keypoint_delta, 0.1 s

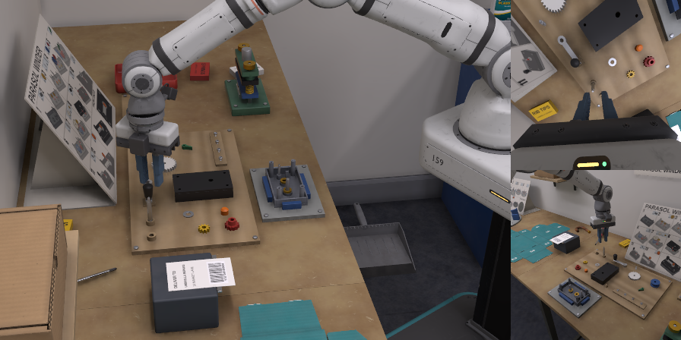R -199 910 1379, 1 100 0, 94 -1 -35, 21. Base. Camera 1020, 0 54 84, 100 0 0

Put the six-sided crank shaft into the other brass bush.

R493513498499500499499501498 B500500500
